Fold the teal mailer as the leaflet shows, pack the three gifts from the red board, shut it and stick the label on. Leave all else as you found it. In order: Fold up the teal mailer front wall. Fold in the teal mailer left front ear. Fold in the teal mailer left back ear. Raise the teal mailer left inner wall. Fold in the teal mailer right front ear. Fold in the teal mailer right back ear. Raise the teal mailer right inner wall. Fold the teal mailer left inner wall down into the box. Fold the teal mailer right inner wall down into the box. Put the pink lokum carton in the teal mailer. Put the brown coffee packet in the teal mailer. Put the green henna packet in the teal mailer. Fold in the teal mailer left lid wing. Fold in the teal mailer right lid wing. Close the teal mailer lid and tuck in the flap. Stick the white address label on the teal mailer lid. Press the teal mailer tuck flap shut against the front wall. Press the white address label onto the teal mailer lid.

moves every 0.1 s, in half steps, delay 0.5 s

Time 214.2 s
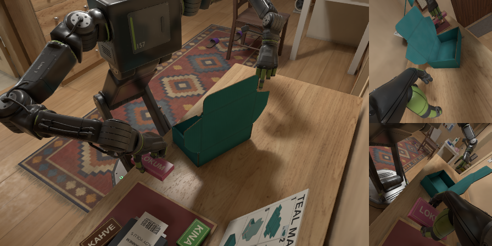C542 R469657390500600499558501581053t515513624i524581625m506581625r490543556l478542551e387609393 L571655487500600499528501596069t515495625i524411626m507411626r490460565l479461559e561588584

R602506561502522500500e613540477
R603506559500520498500e619538485
R601508559500518498500e621536494
R599506558e625530503
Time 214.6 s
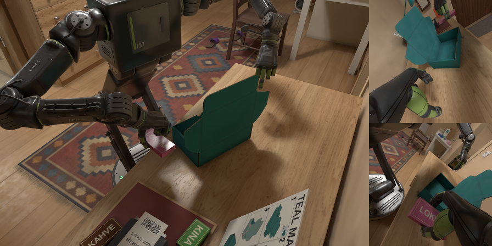C542 R473658412500600499571500571053t515513624i524581625m506581625r490543556l478542551e380610397 L571655487500600499528500596069t515495625i524411626m507411626r490460565l479461559e561588584

R591506554e619524510
R558504533e578512510
R517504513
hold
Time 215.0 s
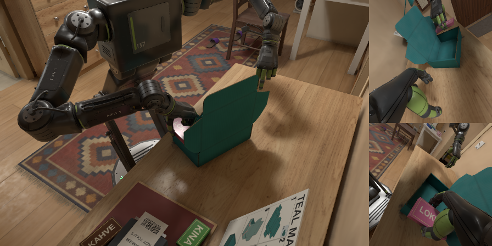C542 R495659425500600500581500559053t515513624i524581625m506581625r490543556l478542551e400617393 L571655487500600500528500596069t515495625i524411626m507411626r490460565l479461559e561588583

hold
R496530501
R498562501
R498574501
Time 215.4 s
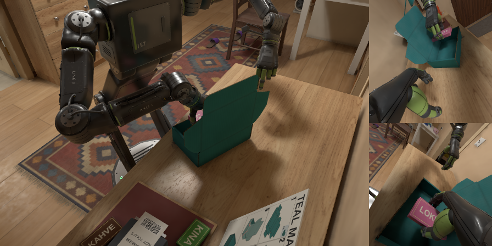C542 R512661434499600500582501557053t515513624i524581625m506581625r490543556l478542551e421622394 L571655487500600500528501596069t515495625i524411626m507411626r490460565l479461559e561588584

R496568501
R495562503t502511499
R496554501
R498544501
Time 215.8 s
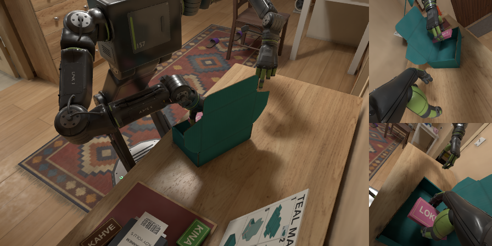C542 R511665434500600500582500557053t515513624i524581625m506581625r490543556l478542551e421623394 L571655487500600499528501596069t515495625i524411626m507411626r490460565l479461559e561588584

R498532501
R497518503
R495506503
hold
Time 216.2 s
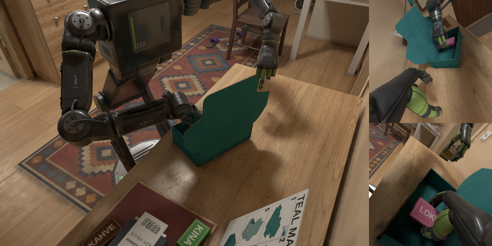C542 R511679434500600500582500557053t516513624i524581625m506581625r490543556l478542551e419629397 L571655487500600500528501596069t515495625i524411626m507411626r490460565l479461559e561588584

Rt499511499
hold
hold
hold
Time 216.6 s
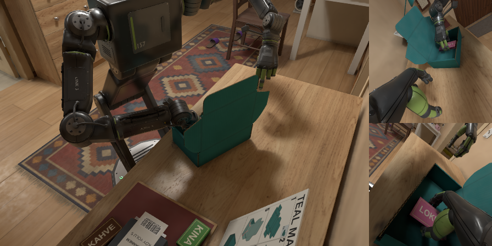C542 R511685434500600500582500557053t516512624i524581625m506580625r490543556l478542551e418632399 L571655487500600499528501596069t515495625i524411626m507411626r490460565l479461559e561588584

hold
hold
Rt500505500i500497500m500497500
Rt501500500i500499500m500499500
Rt500498500i500502500m500502500
